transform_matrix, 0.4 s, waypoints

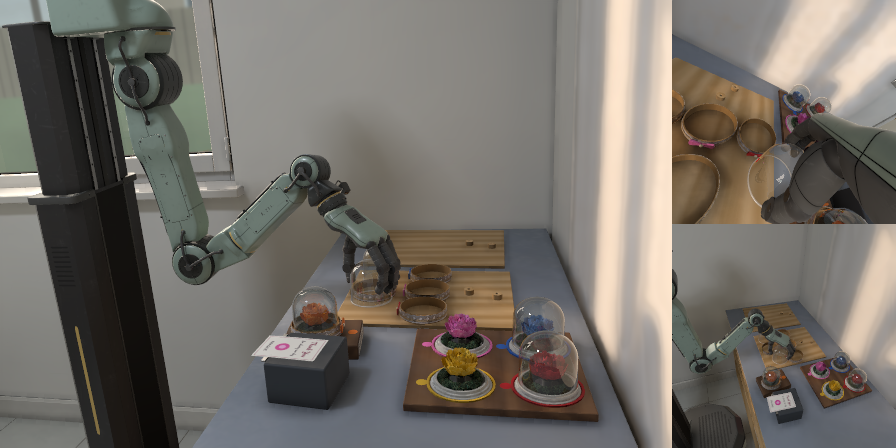R 539 -29 96, 0 0 -100, 90 -43 0, 81, tips 19 7 149, 27 106 150, 5 108 150, -16 102 146. Base. Camera 750 -1186 550, -22 94 -27, 97 21 -8
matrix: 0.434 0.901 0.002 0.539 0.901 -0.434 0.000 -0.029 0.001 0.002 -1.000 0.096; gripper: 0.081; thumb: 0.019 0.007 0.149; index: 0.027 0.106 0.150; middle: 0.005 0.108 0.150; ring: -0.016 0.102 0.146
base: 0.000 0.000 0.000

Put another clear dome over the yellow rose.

matrix: 0.434 0.901 0.000 0.632 0.901 -0.434 -0.001 -0.162 -0.001 0.001 -1.000 0.124; gripper: 0.066; thumb: 0.020 0.012 0.149; index: 0.027 0.102 0.150; middle: 0.006 0.107 0.150; ring: -0.016 0.103 0.146
base: 0.000 0.000 0.001
